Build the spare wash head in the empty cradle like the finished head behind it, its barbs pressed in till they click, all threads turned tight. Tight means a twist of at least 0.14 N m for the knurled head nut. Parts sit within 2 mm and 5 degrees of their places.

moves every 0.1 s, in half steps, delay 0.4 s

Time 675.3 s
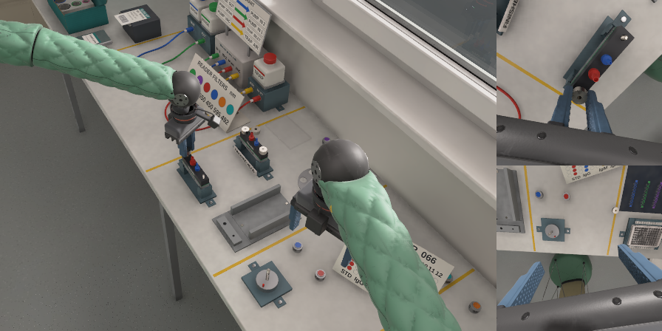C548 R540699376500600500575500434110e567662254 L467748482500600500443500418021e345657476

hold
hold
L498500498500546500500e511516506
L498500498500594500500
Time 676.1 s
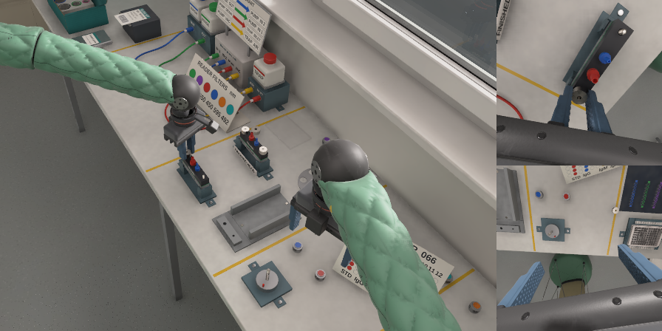C548 R540699376500600500575500434110e567662254 L467751482500600500421500439021e344661477

L498500498500616500500e510526508
L498500498498616500500
L498500498500618500500e512526508
L498500498500616500500
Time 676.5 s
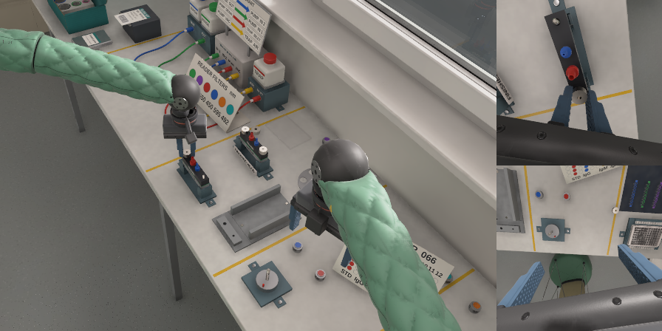C548 R540699376500600500575500434110e567662254 L467751482500600500400500505021e343664479

L498500498500616500500e511520506
L498498498500614500500
L498498498500616500500e511522506
L498498498500616500500
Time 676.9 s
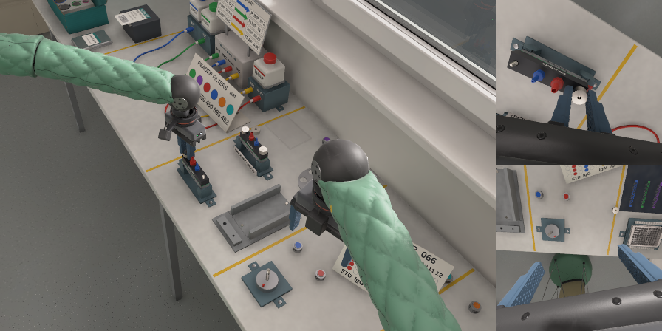C548 R540699376500600500575500434110e567662254 L467751482500600500444500583021e342670480

L498498498500616500500e511522506
L498498498500614500500
L498498498500616500500e511516504
L498498498500614500500
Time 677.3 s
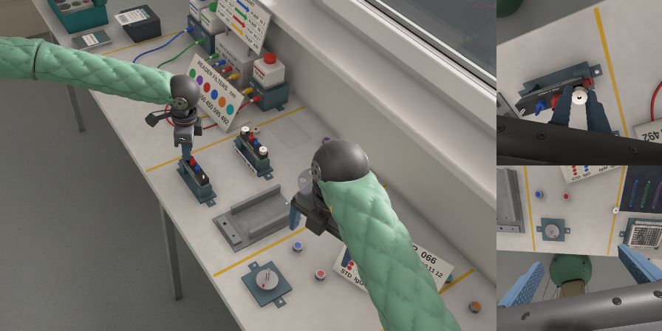C548 R540699376500600500575500434110e567662254 L467751482500600500522500598021e341673481

L498498500500614500500e511516504
L498498500500616500500
L498498498500612500500e509516504
L498498498500614500500
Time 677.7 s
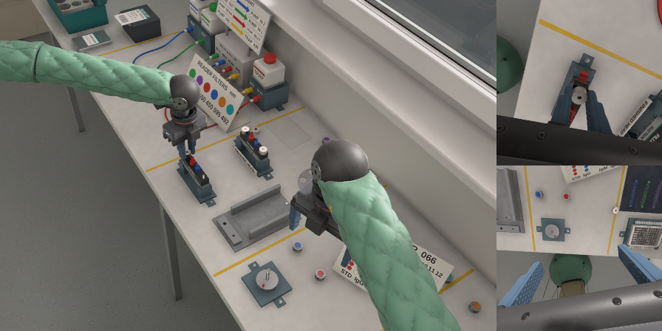C548 R540699376500600500575500434110e567662254 L467751482500600500580500560021e341676482

L498498498500614500500e511516504
L498498498500614500500
L498498498500614500500e513516503
L500498498500612500510
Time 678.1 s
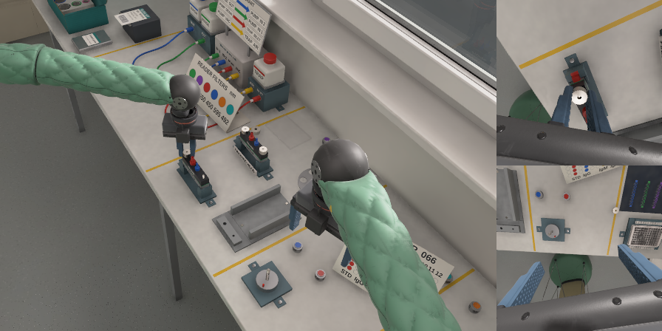C548 R540699376500600500575500434110e567662254 L467751482500600500598500482021e341678482

L500498498500584500505e511508502
hold
L498496498500476500500
L498496498500424500500
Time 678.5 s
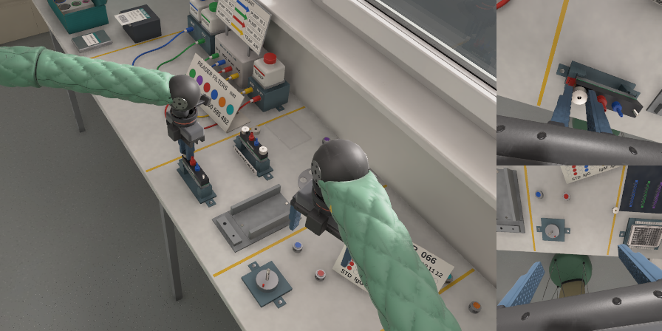C548 R540699376500600500575500434110e567662254 L467751482500600500555500416021e340681483

L498496500500394500500e512494500
L498496500500386500500
L500496498500386500500e514492499
L500498498500384500500e514492499
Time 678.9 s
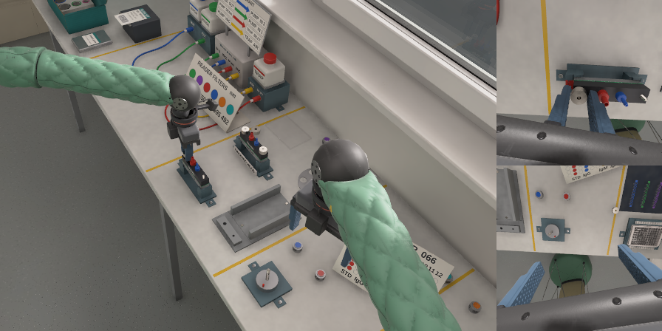C548 R540699376500600500575500434110e567662254 L467751482500600500552500415026e340682483

L498496498500384500500
L498496500500386500500e516492499
L498496498500386500500
L500496498500384500500e516484497
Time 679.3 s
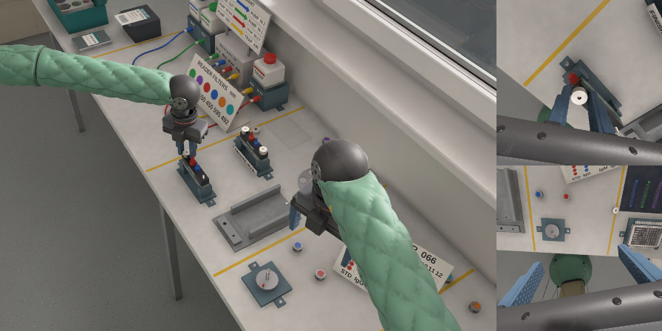C548 R540699376500600500575500434110e567662254 L467751482500600500595500469026e341680482

L498498498500384500500
L498496500500386500500e518490498
L498498498500384502500
L500498498500384500500e518490498
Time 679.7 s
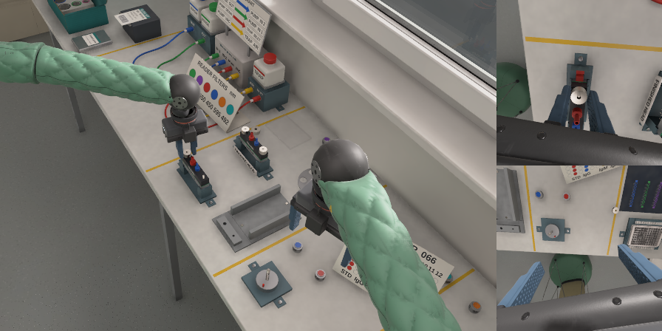C548 R540699376500600500575500434110e567662254 L467751482500600500587500549026e341677482

L500498498500384500500
L498496500500388500500e516486497
L498496498500386500500
L498496498500386500500e518484496
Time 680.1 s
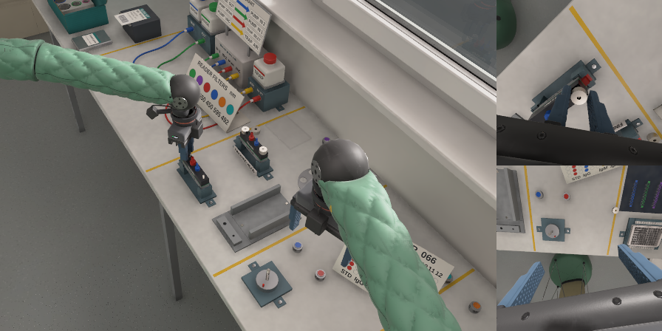C548 R540699376500600500575500434110e567662254 L467751482500600500524500597026e341674481

L498498498500384500500
L498496500500386500500e518484496
L498498498500386500500
L500496498500386500500e519482494
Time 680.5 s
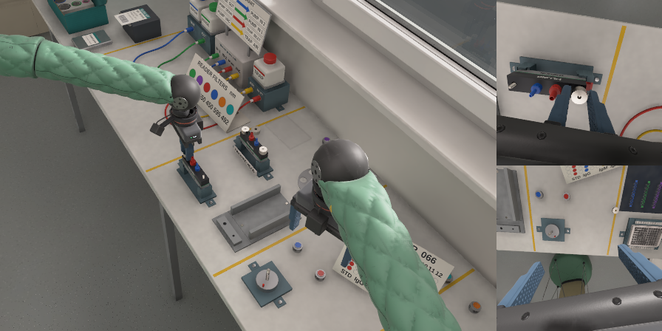C548 R540699376500600500575500434110e567662254 L467751482500600500438500578026e342669480

L498498498500386500500
L498496500500386500500e519482494
L498496498500384500500
L498496498500384500500e521480494
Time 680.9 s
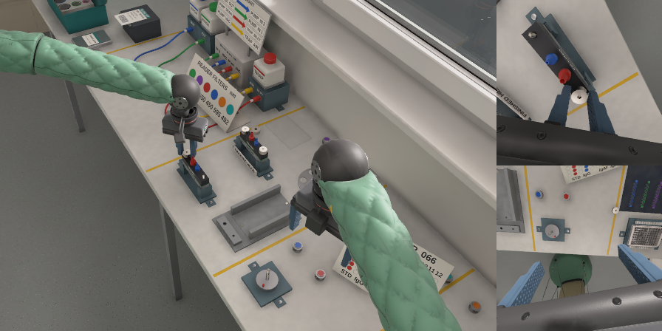C548 R540699376500600500575500434110e567662254 L467751482500600500400500509026e343665479

L498498498500402500474
L498496500500442500500
hold
hold
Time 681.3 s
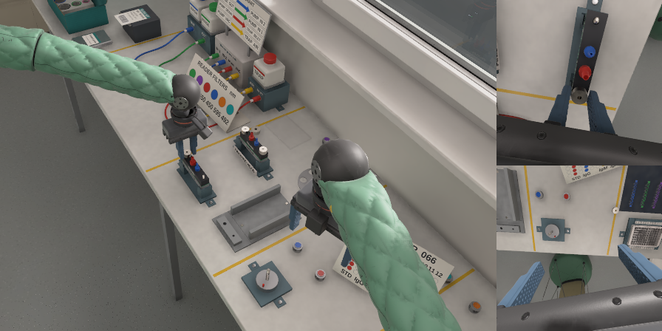C548 R540699376500600500575500434110e567662254 L467751482500600500419500442026e344661478

L498498498500518500500
L498498498500560500500e511516506
L498498498500596500500
L498498498500612500500e508530511
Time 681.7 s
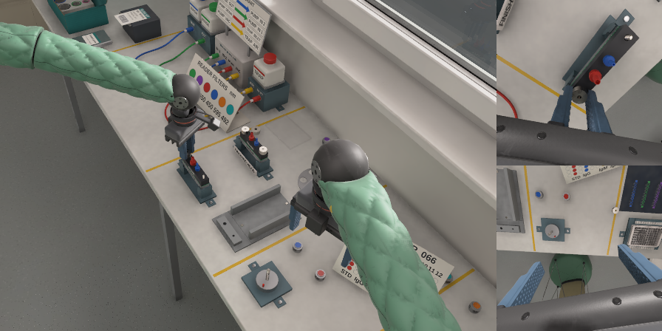C548 R540699376500600500575500434110e567662254 L467751482500600500444500417021e345659477

L498498498500612500500
L500498498500614500500e510530510
L498498498500614500500e510526508
L498498498500614500500
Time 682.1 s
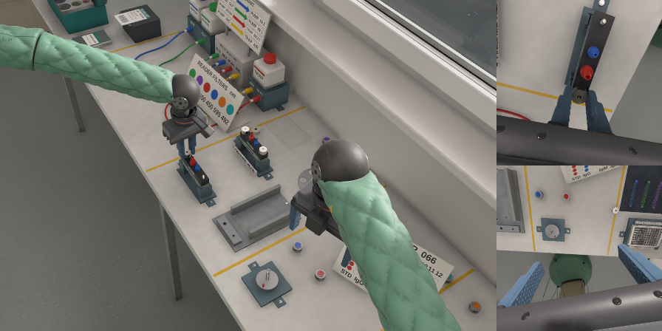C548 R540699376500600500575500434110e567662254 L467751482500600500408500460021e344662478

L498498498500614500500e510526508
L498498498500616500500
L498498498500616500500e511520506
L498498498498618500500
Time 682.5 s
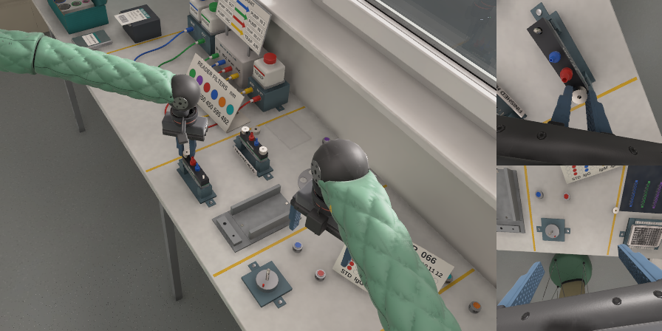C548 R540699376500600500575500434110e567662254 L467751482500600500404500529021e343666479

L498498498500614500500e511522506
L498498498500614500500
L498498498500614500500e511522506
L498498498500616500500
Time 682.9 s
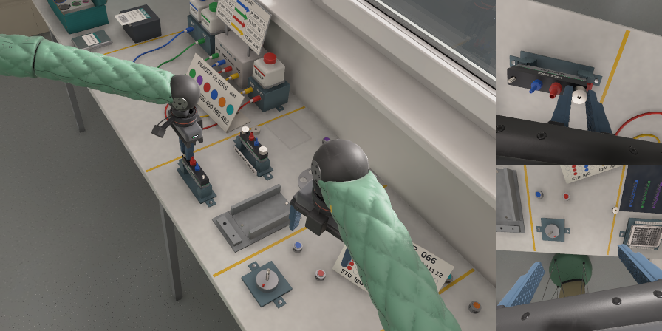C548 R540699376500600500575500434110e567662254 L467751482500600500466500594021e342671480

L498498498500616500500e513522505
L498498498500614500500e509516504
L498498498500614500500
L498498500500614500500e509518504
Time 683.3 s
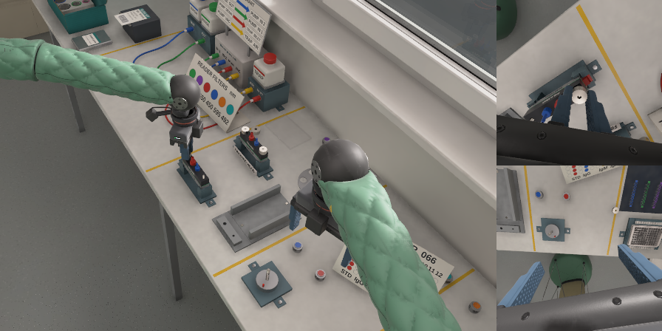C548 R540699376500600500575500434110e567662254 L467751482500600500536500593021e341673481

L498498500500616500500
L498498498500612500500e511516504
L498498498500616500500
L498498498500616500500e511518504
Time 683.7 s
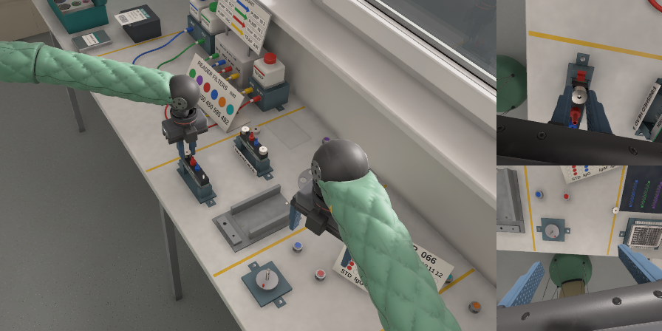C548 R540699376500600500575500434110e567662254 L467751482500600500593500538021e341676482

L498498498500616500500
L500498498500614500500e513516503
L500498498500610500500
L498498498500574500500
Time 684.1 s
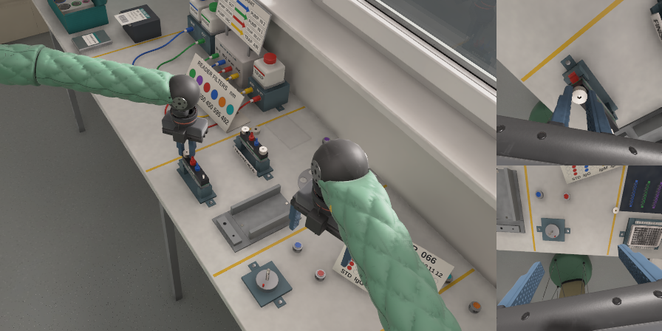C548 R540699376500600500575500434110e567662254 L467751482500600500591500459021e340679482

L498498498
L498498498500506500500e516502501
Le516500501
hold
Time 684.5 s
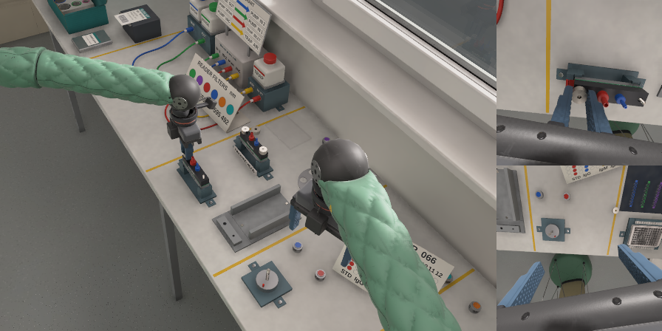C548 R540699376500600500575500434110e567662254 L467751482500600500537500407021e340682483

L500498498500500500510
L500498498500500500505
hold
L498498498
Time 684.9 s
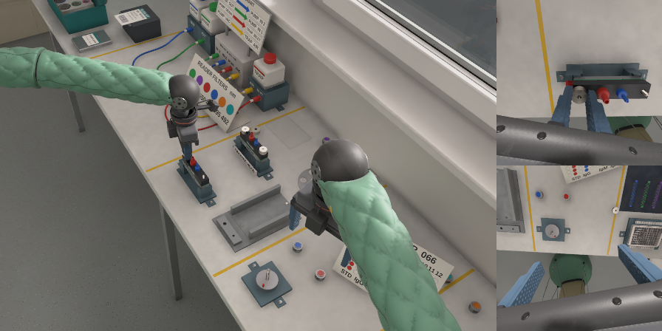C548 R540699376500600500575500434110e567662254 L467751482500600500530500405021e340682483

L498498500500494500500
L498496500500460500500
L498496498500418500500e514494499
L498498498500392500500
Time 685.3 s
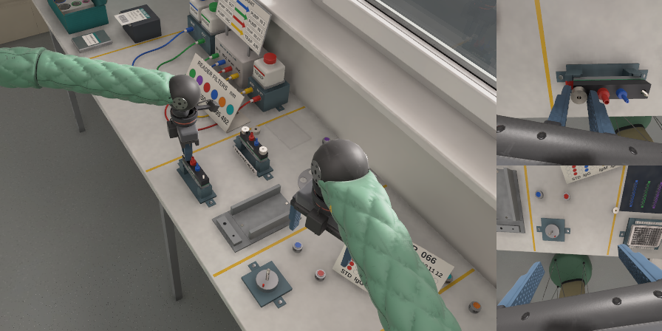C548 R540699376500600500575500434110e567662254 L467751482500600500530500405026e340682483

L498496498500386500500e516492499
L500498498500388500500
L500496498500384500500e516488499
L498498498500386500500
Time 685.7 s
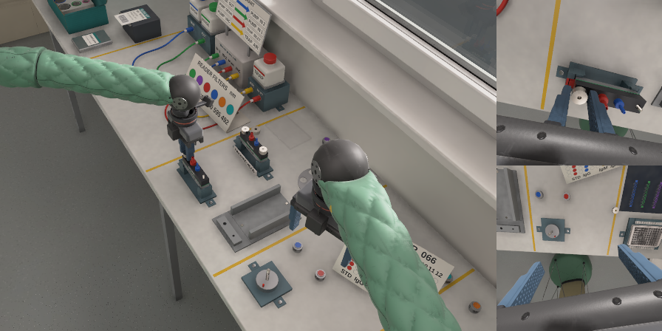C548 R540699376500600500575500434110e567662254 L467751482500600500564500423026e340682483

L498496500500386500500e516490499
L498498500500386500500
L500496500500384500500e514486497
L498498498500386502500
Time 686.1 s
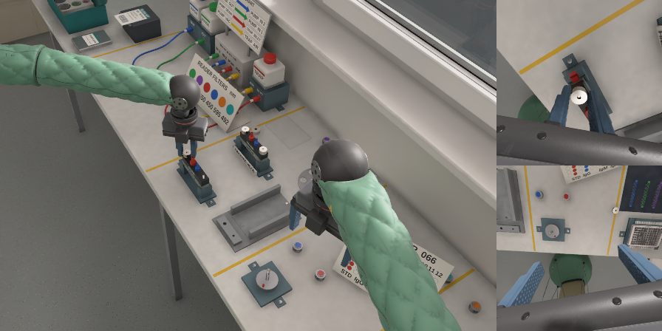C548 R540699376500600500575500434110e567662254 L467751482500600499600500493026e341679482

L498496498500386502500e518490498
L498498498500386500500e516492499
L498498498500386500500
L498496498500386500500e516486497
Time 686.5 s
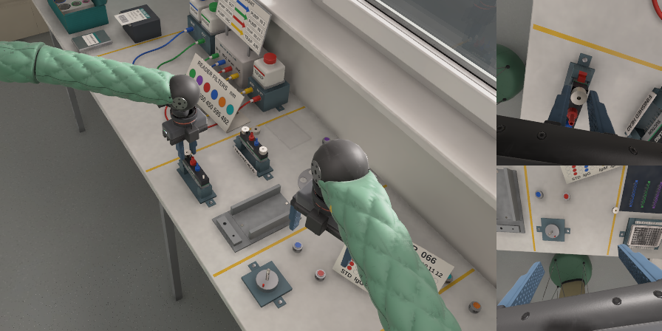C548 R540699376500600500575500434110e567662254 L467751482500600500567500574026e341675481

L498496498500386500500
L500496498500384500500e518486496
L498498498500382500500
L498496500500380500500e518484496
